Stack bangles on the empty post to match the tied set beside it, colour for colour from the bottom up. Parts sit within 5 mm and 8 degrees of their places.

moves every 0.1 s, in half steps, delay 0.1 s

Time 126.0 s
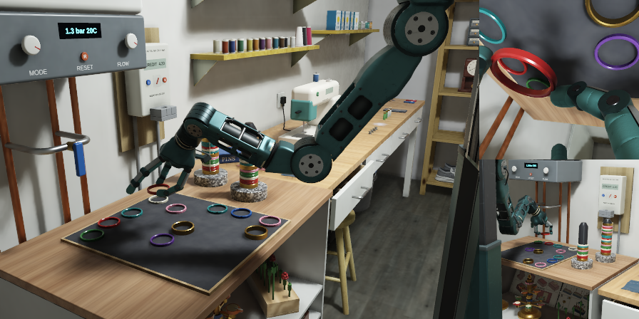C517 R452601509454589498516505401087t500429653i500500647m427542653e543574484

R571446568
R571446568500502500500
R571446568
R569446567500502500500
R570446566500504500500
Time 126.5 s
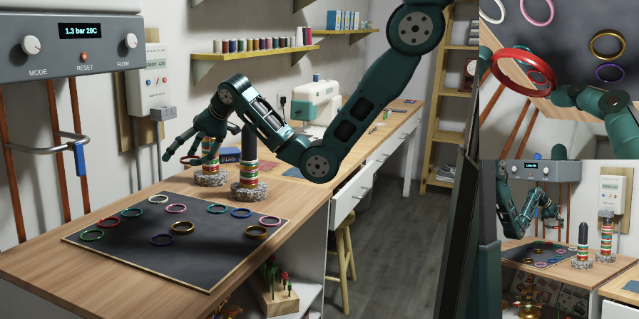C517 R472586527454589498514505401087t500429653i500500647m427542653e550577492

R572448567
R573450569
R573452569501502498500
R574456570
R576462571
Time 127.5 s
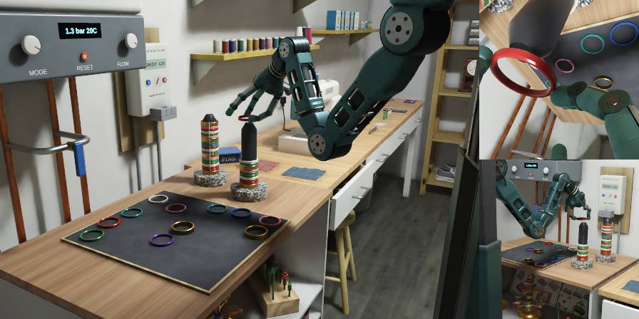C517 R511567563454589499511505401087t500429653i500500647m427542653e560572518

hold
R498500499
hold
hold
R494502499501500503500
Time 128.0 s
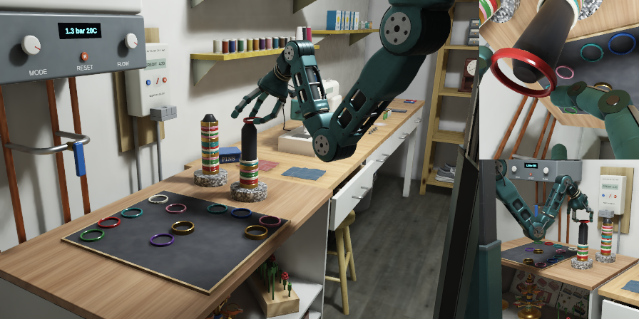C517 R513569566454589499511505401087t500429653i500500647m427542653e562573518

R485506498499500506500
R486514496497498505500
R490522497498498503500
R496528500
R497532501
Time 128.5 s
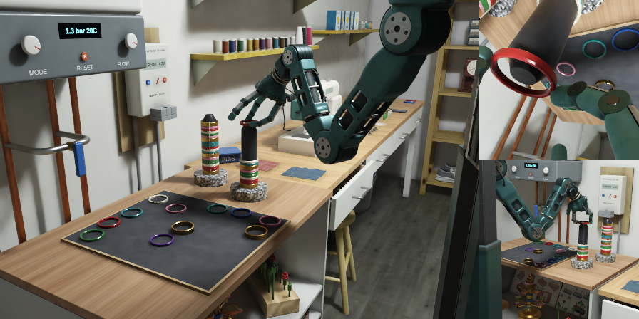C517 R511571565452587498512504401087t500429653i500500647m427542653e563574516

R500542500
R501554498
R500566500
R500572500
R502568501
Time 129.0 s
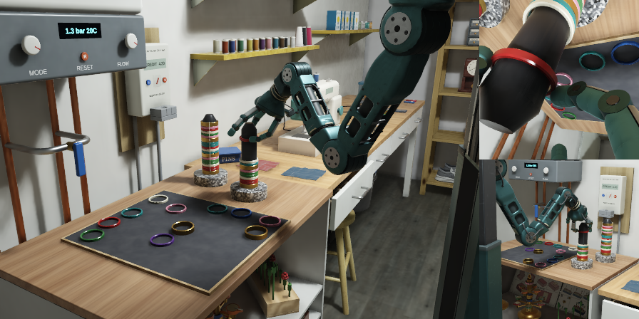C517 R510584565451587498512504401087t500429653i500500647m427542653e568579509

R503556499
R500540500
R498526499
R500512500
hold
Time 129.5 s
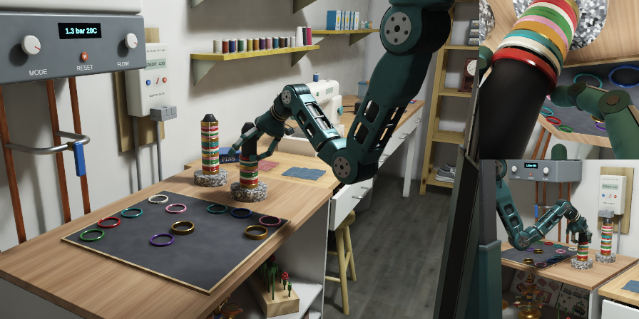C517 R511597565451587497512504401087t500429653i500500647m427542653e573582503

R500500500
hold
Rt500496500i497498497
Rt500495501i496497495
Ri495497495
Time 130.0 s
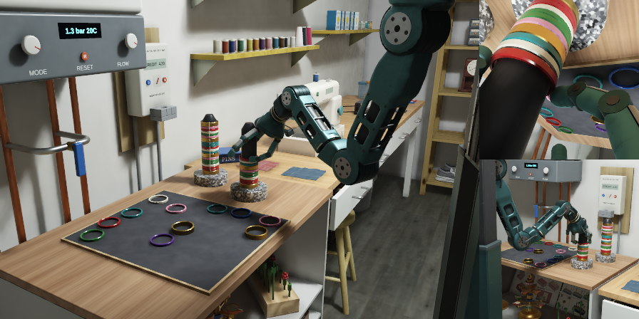C517 R510598565451587498512504401087t500428653i500500646m427542653e573583502

Rt500496500i495497494
Rt500493499
Rt500494499i497498497
Rt500497499i500500501
Rt500501500i503502504
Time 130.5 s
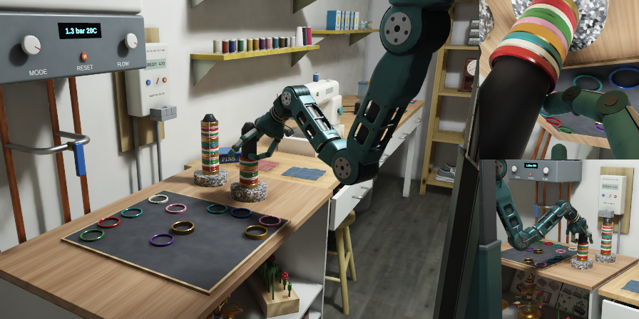C517 R510598565451587498512504401099t500418652i494497640m427542653e573583502

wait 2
Ri504502503
Ri505503504
Ri506504505
R503502499i507504506
R513500501i508505506
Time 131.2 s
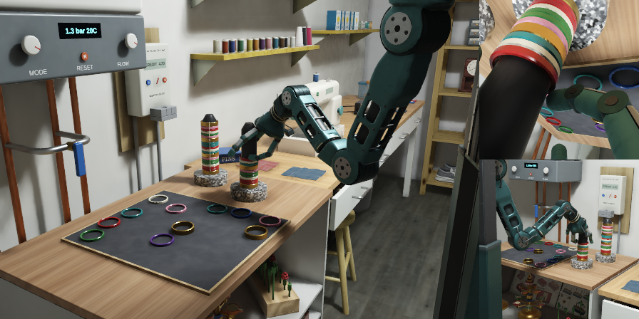C517 R510598565451587498512504401096t500419652i497498643m427542653e573582502

R532498501498502499500
R545500487501508498500
R552502468502514497500i499500499
R531514437503522495500i495497496
R500528414506530494500i494497496
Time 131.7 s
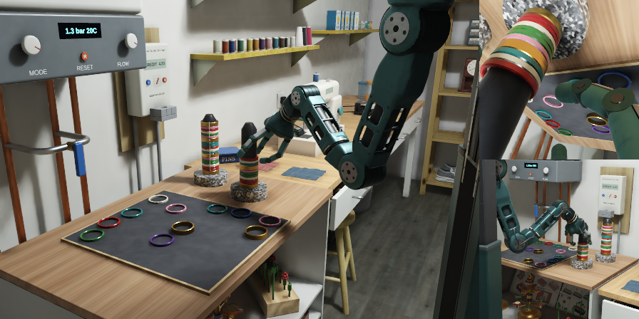C517 R518598564452588500508505400097t500419652i504503649m427542653e577585498

R472540406506530494500
R454544414505524496500i498499498
R438548428503514499500
R428550441500504500500i499499499
R423552449498496499500
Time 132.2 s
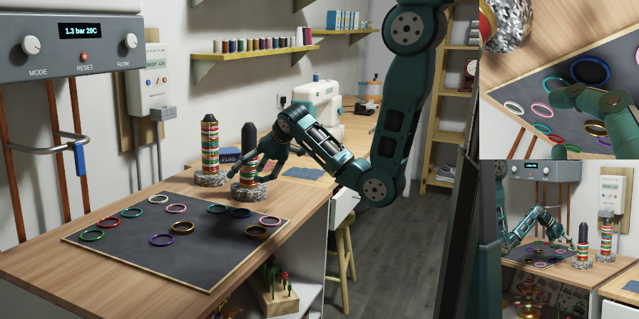C517 R514606542457589515485509402094t500419652i499499644m427542653e583588482

R422552455500490500500
R435548465500490500500
R455542478
R476526490499498502500
hold
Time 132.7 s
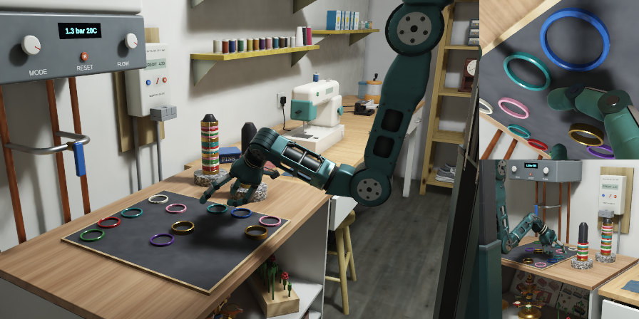C517 R494621530457589513489510401095t500419652i498499644m427542653e577587482

hold
hold
R500500500
hold
R495500501
